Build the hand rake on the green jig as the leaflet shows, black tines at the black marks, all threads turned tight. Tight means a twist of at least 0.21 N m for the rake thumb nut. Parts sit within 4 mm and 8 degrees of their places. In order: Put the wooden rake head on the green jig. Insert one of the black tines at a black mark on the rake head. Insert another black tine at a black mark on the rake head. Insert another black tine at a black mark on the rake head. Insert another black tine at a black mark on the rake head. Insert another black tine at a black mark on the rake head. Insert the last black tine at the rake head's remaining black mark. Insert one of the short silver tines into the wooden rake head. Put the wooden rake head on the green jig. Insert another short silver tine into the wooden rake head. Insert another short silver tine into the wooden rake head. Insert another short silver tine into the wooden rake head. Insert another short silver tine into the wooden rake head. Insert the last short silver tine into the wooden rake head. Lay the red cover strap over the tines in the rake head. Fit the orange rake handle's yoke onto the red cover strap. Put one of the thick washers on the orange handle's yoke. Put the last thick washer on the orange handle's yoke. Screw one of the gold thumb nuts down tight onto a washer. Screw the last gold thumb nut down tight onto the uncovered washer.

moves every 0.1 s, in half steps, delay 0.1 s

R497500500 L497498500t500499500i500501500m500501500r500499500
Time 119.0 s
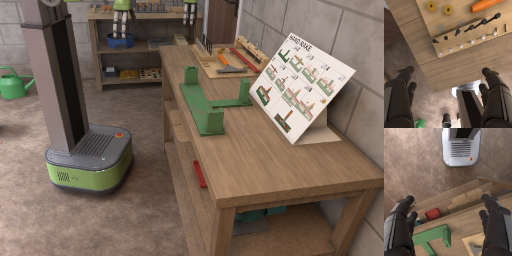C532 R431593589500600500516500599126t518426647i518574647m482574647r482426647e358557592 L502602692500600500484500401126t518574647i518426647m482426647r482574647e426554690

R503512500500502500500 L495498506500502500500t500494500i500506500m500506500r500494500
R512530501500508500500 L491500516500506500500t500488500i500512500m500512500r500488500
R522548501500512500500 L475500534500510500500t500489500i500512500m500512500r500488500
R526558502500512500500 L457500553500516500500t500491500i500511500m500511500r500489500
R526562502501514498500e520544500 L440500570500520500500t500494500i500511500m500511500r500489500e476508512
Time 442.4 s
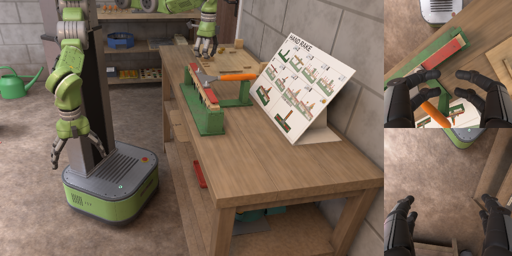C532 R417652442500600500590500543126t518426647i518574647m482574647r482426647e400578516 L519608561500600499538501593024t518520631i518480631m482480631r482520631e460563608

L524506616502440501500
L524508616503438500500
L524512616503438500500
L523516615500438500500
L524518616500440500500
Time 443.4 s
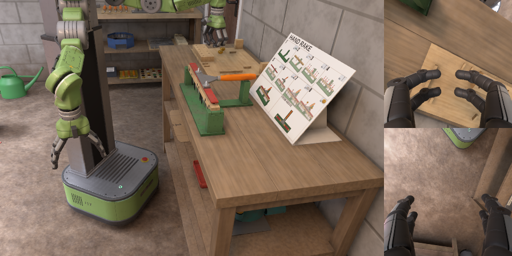C532 R417652442500600500590500543126t518426647i518574647m482574647r482426647e400578516 L532615621500600499434501575024t518520631i518480631m482480631r482520631e457568628

L524520614503440500500
L524518614501440498500
L524518614501438498500
L523520615501438498500
L526520615501440498500
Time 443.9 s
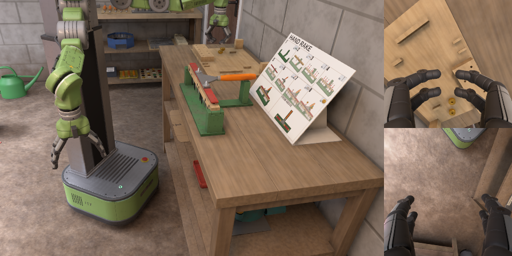C532 R417652442500600500590500543126t518426647i518574647m482574647r482426647e400578516 L539620650500600499404500529024t518520631i518480631m482480631r482520631e464567636

L524518614503440500500
L525518609503442500500
L522520600501446498500
L517530579501460498500
L511542553501476498500
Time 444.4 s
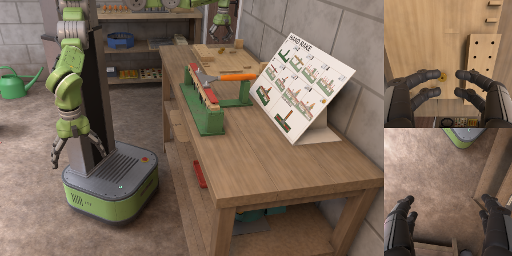C532 R417652442500600500590500543126t518426647i518574647m482574647r482426647e400578516 L545626679500600499403499477024t518520631i518480631m482480631r482520631e475565648

L506550526503490500500
L503548510
L500538500502500497500
L500524497
L498512499
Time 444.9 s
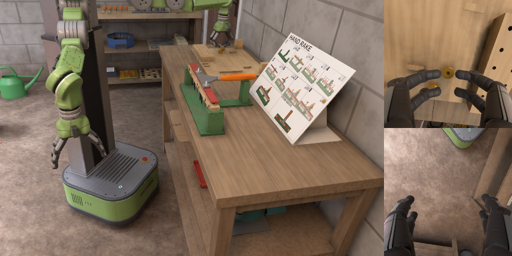C532 R417652442500600500590500543126t518426647i518574647m482574647r482426647e400578516 L547637687500600500406500466024t518520631i518480631m482480631r482520631e478568652

L498504499
hold
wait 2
L498498499
L498498496
hold
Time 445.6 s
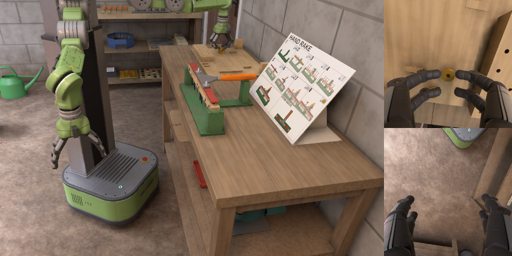C532 R417652442500600500590500543126t518426647i518574647m482574647r482426647e400578516 L547639686501600500406501466024t518520631i518480631m482480631r482520631e477569652

hold
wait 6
L497510500499500502500
L498522499
L500528500
L500524500
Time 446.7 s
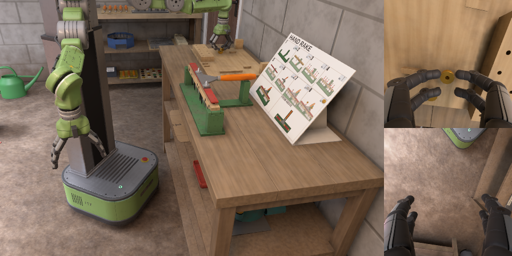C532 R417652442500600500590500543126t518426647i518574647m482574647r482426647e400578516 L546641686500600500406500466024t518520631i518480631m482480631r482520631e478570652

L499520502
L497514500t500497500i500503500m500503500r500497500
L498508499t500495500i500505500m500505500r500495500
Li500505500m500505500r500495500
Lt500496500i500505500m500505500r500495500
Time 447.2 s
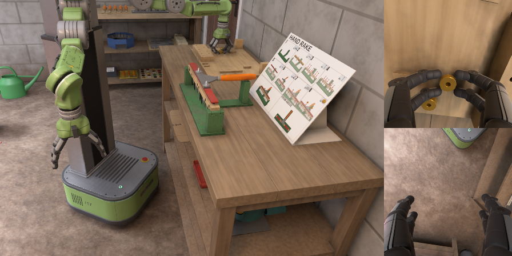C532 R417652442500600500590500543126t518426647i518574647m482574647r482426647e400578516 L547646686500600500406500466019t518517631i518482631m482482631r482518631e479571652

L499498502t500497500i500505500m500505500r500495500
Lt500497500i500505500m500505500r500495500
Lt500497500i500505500m500505500r500495500
Lt500496500i500505500m500505500r500495500
Lt500496500i500505500m500505500r500494500
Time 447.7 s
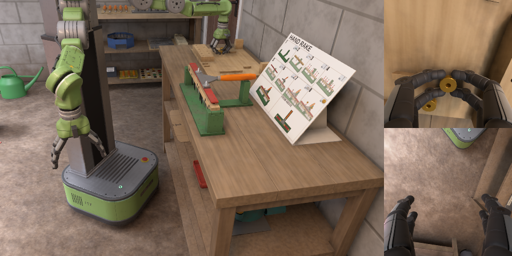C532 R417652442500600500590500543126t518426647i518574647m482574647r482426647e400578516 L547646686500600500406500466007t518512631i518489631m482489631r482511631e479572652

Lt500495499i500506499m500506499r500494499
Lt500495499m500505499
L498498499t500499499i500502499m500502499r500498499
L498488499t500497497i500506496m500506496r500494496
L497476500t500495496i500510494m500509494r500490494
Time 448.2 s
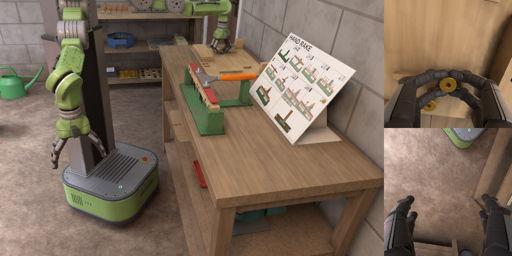C532 R417652442500600500590500543126t518426647i518574647m482574647r482426647e400578516 L547646686500600500406500466000t518508632i518492632m482493632r482508632e479572652

L497460500t500493495i500512493m500511493r500488492
L498444499r500488493
L498428496i500510494r500490494
L497422488m500509495
L491436469502498501500
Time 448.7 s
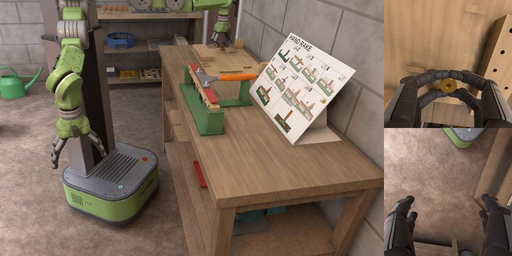C532 R417652442500600500590500543126t518426647i518574647m482574647r482426647e400578516 L547635686500600500406500466000t519507630i518495630m482495630r482505630e478567652

L487454446500494503500
L483468421499492502500
L480474402500492500500
Re500498500 L477480389499492502500e464514451
L478480388499492502500
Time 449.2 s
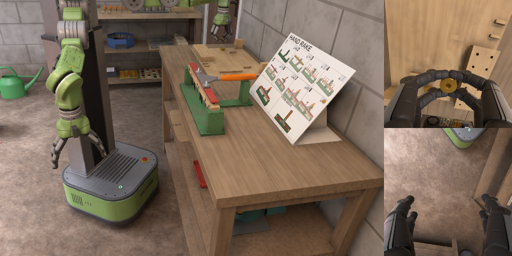C532 R417652442500600500590500543126t518426647i518574647m482574647r482426647e400578516 L544623670500600501408500461000t519507630i518495630m482495630r482505630e471564643

L477482389497490500500
L477480389497490500500
L477480389499490502500
L478480388499492502500
L478482388497492500500
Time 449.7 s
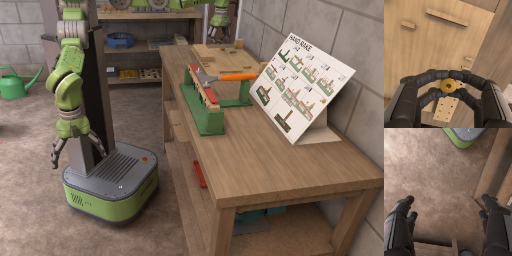C532 R417652442500600500590500543126t518426647i518574647m482574647r482426647e400578516 L538618641500600501411500454000t519507630i518495630m482495630r482505630e462564633

L478482388497490500500
L478480390499490502500
L478480390499492502500
L478480388497492500500
L478480388497490500500
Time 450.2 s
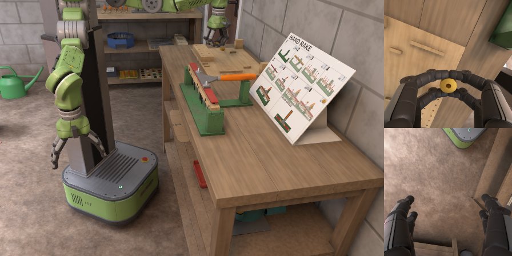C532 R417652442500600500590500543126t518426647i518574647m482574647r482426647e400578516 L533613612500600501415500447000t519507630i518495630m482495630r482505630e458567625

L477482389499490502500
L477484389499490502500
L478488390498492499500
L478490390498492499500
L477492389497492500500
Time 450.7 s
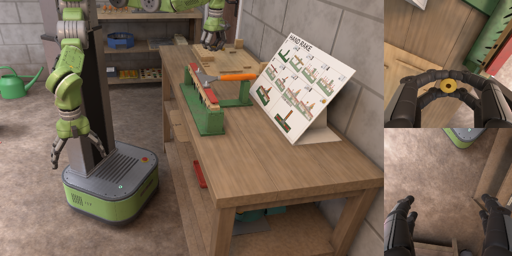C532 R417652442500600500590500543126t518426647i518574647m482574647r482426647e400578516 L527609583500600501420500440000t519507630i518495630m482495630r482505630e460564616

L477494389497490500500
L478498390497490500500
L478498390498492499500
L478498390498492499500
L477498389498492499500
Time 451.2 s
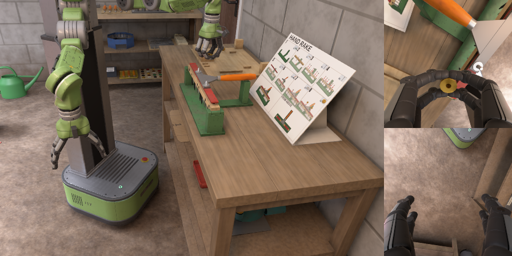C532 R417652442500600500590500543126t518426647i518574647m482574647r482426647e400578516 L521608554500600501425500434000t519507630i518495630m482495630r482505630e464559603

L478500390497490500500
L480498392497490500500
L481498397498492499500
L482498405498494499500
L486504431498494499500
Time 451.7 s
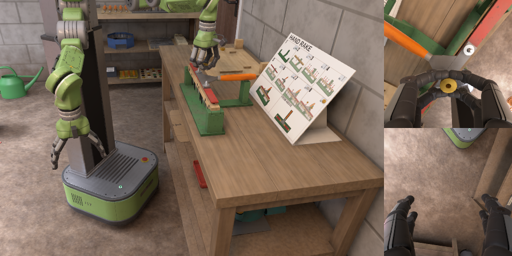C532 R417652442500600500590500543126t518426647i518574647m482574647r482426647e400578516 L516608525499600501430500428000t519507630i518495630m482495630r482505630e468552585

L490508456
L496516482
L500516497
L500510503
L500504503
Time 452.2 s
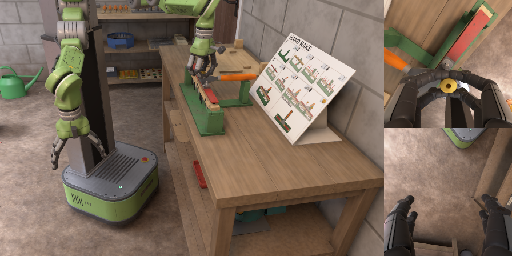C532 R417652442500600500590500543126t518426647i518574647m482574647r482426647e400578516 L514611513500600501432500426000t519507630i518495630m482495630r482505630e470550577

L500498503498500499500
hold
hold
hold
hold
L499498504
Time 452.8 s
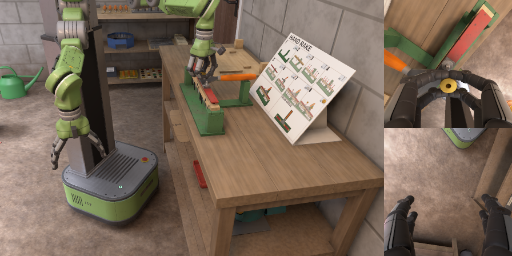C532 R417652442500600500590500543126t518426647i518574647m482574647r482426647e400578516 L514612513500600500432500426000t519507630i518495630m482495630r482505630e470551577

L498498506
hold
hold
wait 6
L508500496
L515500489
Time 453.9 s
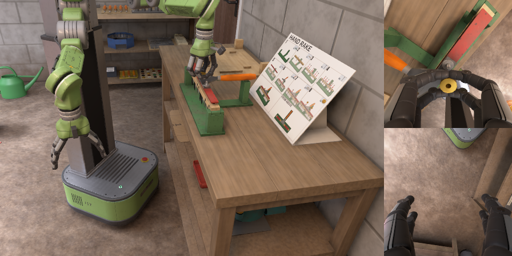C532 R417652442500600500590500543126t518426647i518574647m482574647r482426647e400578516 L514612514500600500432500426000t519507630i518495630m482495630r482505630e470551577

L519500484
L517500487
L512502494
L505504496
hold
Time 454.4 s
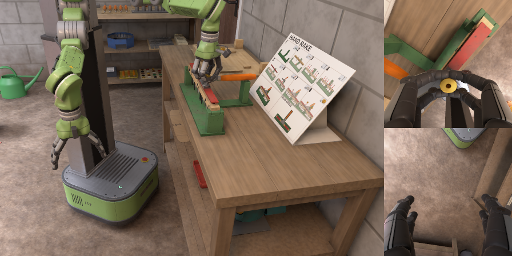C532 R417652442500600500590500543126t518426647i518574647m482574647r482426647e400578516 L518613510500600500432500426000t519507630i518495630m482495630r482505630e473548573

hold
hold
L500500503
L500504503
L499508504
L498508503
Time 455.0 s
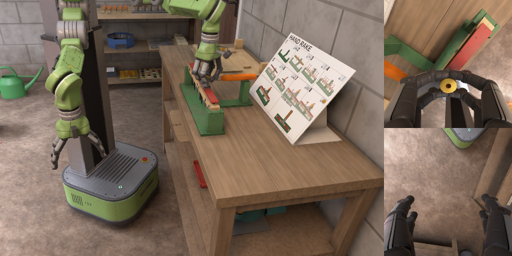C532 R417652442500600500590500543126t518426647i518574647m482574647r482426647e400578516 L519614510500600500432500426000t519507630i518495630m482495630r482505630e474549573

L499510502
L499510502
L499506502
hold
L499502502
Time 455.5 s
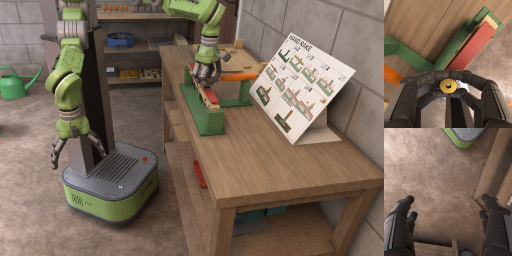C532 R417652442500600500590500543126t518426647i518574647m482574647r482426647e400577516 L518616510500600500432500426000t519507630i518495630m482495630r482505630e474550573

hold
hold
L499500502500522500500t500493497i500511494m500511494r500488493
L499500502500550500500t500493496i500511493m500512493
L499502502500580500500
L499502502500602500500i500512493r500487492
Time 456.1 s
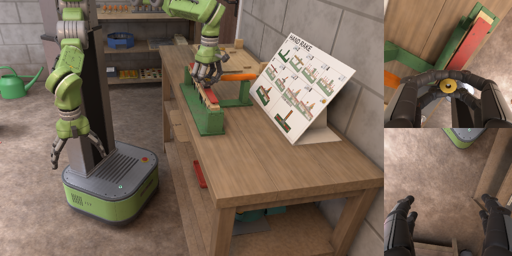C532 R417652442500600500590500543126t518426647i518574647m482574647r482426647e400578516 L518616510500600500421500438000t519506630i518495630m482495630r482505630e474550573

L498502503500614500500
L498502503500616500500
L498502503502616501500
L498502503502616501500
L498502503500616500500
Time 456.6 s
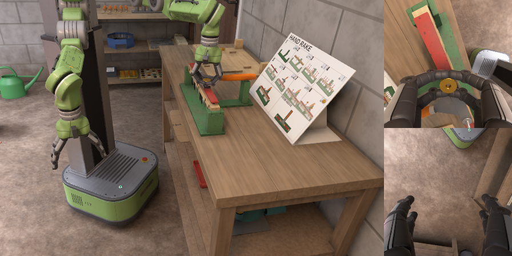C532 R417652442500600500590500543126t518426647i518574647m482574647r482426647e400578516 L519616510500600500404500529000t519506630i518495630m482495630r482505630e474554573

L498502503500614500500
L498502503500616500500
L498502503502616501500
L499502504502616501500
L499502504500616500500
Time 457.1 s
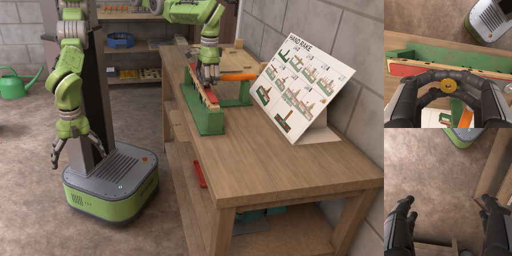C532 R417652442500600500590500543126t518426647i518574647m482574647r482426647e400578516 L518616510500600500476500597000t519506630i518495630m482495630r482505630e474558572

L499502504500614500500
L499502504500614500500
L499502504500616500500
L499502504500616500500
L499502504500614500500
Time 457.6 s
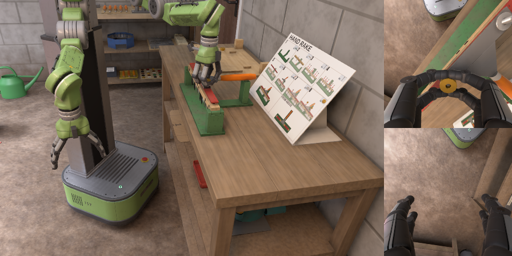C532 R417652442500600500590500543126t518426647i518574647m482574647r482426647e400578516 L518617509500600500571500570000t519506630i518495630m482495630r482505630e474562572

L499502504500614500500
L499502504500616500500
L499502504500616500500
L500502503501614498500
L500502503501614498500
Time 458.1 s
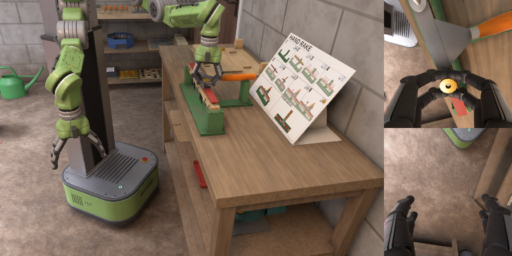C532 R417652442500600500590500543126t518426647i518574647m482574647r482426647e400578516 L518617510500600500597500475000t519506630i518495630m482495630r482505630e474564572

L500500503500614500500
L500502503500612500500
L500502503500592500500t500497497i500507495m500507495r500492495
L500502503500564500500t500503500i500498499m500498499r500502499
L500502503500514500500t500508501i500492501m500491501r500508501
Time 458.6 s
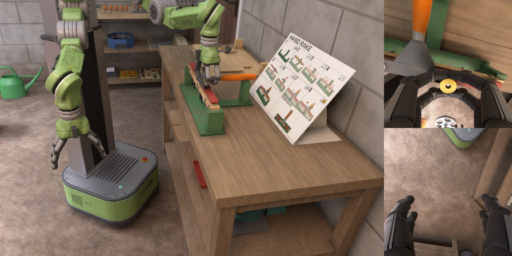C532 R417652442500600500590500543126t518426647i518574647m482574647r482426647e400578516 L518617510500600500535499406000t519506630i518495630m482495630r482505630e474566572

L500500503500466500500t500508501i500491501m500490501r500510501
L499500504500422500500t499508501i500491501m500490501r500510501
L499498504500398500500t500503501i500493501m500493501
L498496503500386500500i500497500m500498500r500502500
L498496503500384500500t500499500i500501500m500501500r500499500
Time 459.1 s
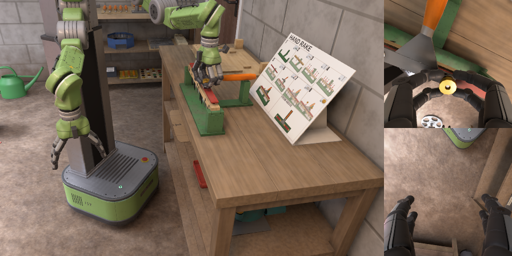C532 R417652442500600500590500543126t518426647i518574647m482574647r482426647e400578516 L519617510500600500565500424015t518516631i518485631m482484630r482516631e474566572

L498498503500384500500m500502500
L499498502500384500500
L499498502500386500500r500499500
L499498502500386500500
L498498503500384500500
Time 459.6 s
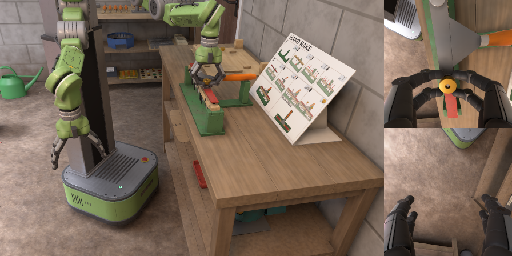C532 R417652442500600500590500543126t518426647i518574647m482574647r482426647e400578516 L519617510500600500598500517014t518515631i518485631m482485630r482515630e474561572

L498496503498384499500
L499498504498384499500
L499498504500384500500
L498498503500384500500
L499498502500384500500
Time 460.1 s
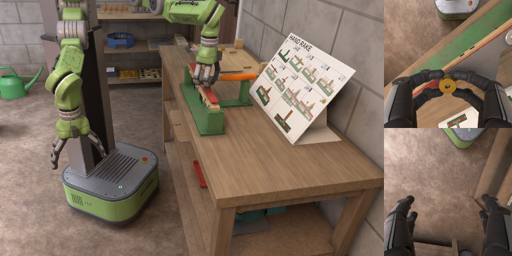C532 R417652442500600500590500543126t518426647i518574647m482574647r482426647e400578516 L518617510500600500535500594014t518515631i518485630m482485630r482515630e473557573

L498498503500386500500
L500496503500386500500
L499498504500386500500
L498498503498384499500
L499498502498384499500
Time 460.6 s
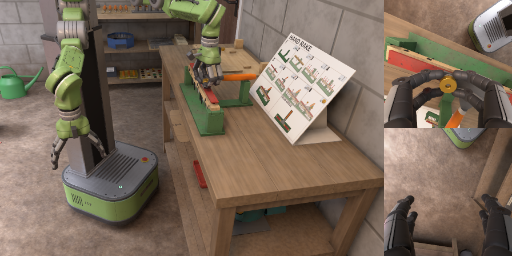C532 R417652442500600500590500543126t518426647i518574647m482574647r482426647e400578516 L518617510500600501438499578014t518515631i518486630m482485630r482515630e474550572

L498498503500384500500
L499496504500384500500
L498498503500384500500
L499498502498384499500
L499498502498386499500
